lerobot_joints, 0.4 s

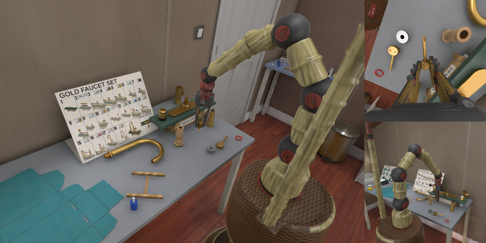R joints 3 2 34 100 1 43 50, 521 -21 115, 0 1 -100, 80 60 0, 23. Torso joints 115. Base. Camera -116 773 818, 57 -59 -57, -67 -74 9
{"j1.pos": 2.9, "j2.pos": 2.0, "j3.pos": 34.3, "j4.pos": 100.3, "j5.pos": 1.0, "j6.pos": 43.4, "j7.pos": 49.7, "grip.pos": 17, "t1.pos": 115.5, "forward.pos": 0.0, "left.pos": 0.0, "turn_left.pos": 0.0}

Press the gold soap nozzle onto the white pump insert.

{"j1.pos": 9.5, "j2.pos": 7.9, "j3.pos": 29.9, "j4.pos": 91.1, "j5.pos": 0.3, "j6.pos": 51.2, "j7.pos": 25.5, "grip.pos": 10, "t1.pos": 115.5, "forward.pos": 0.0, "left.pos": -0.2, "turn_left.pos": 0.0}
